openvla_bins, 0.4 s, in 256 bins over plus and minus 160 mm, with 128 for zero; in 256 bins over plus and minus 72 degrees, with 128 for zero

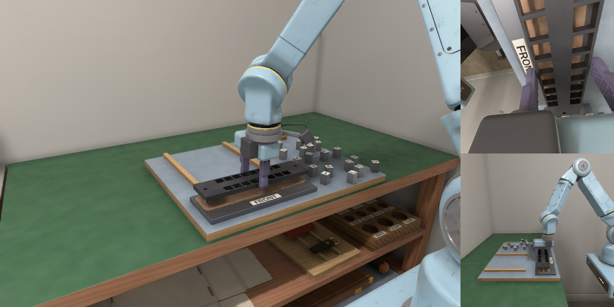R 64 54 663, 0 93 37, -49 -32 81, 60. Camera 363, 0 -93 -37

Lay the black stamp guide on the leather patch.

128 138 132 128 128 128 183
